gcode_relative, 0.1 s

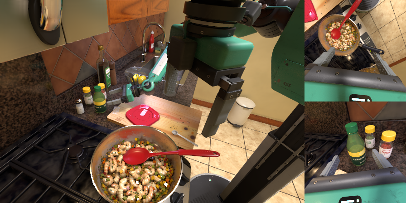R 588 -562 89, 91 -28 -30, -29 -96 -1, 92. L 536 -52 401, 0 0 -100, 0 100 0, 110. Camera 691 108 558, -38 -71 -59, -91 41 8

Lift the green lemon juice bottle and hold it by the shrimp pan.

T1 G91 G1 X12.0 Y-4.6 Z-5.7
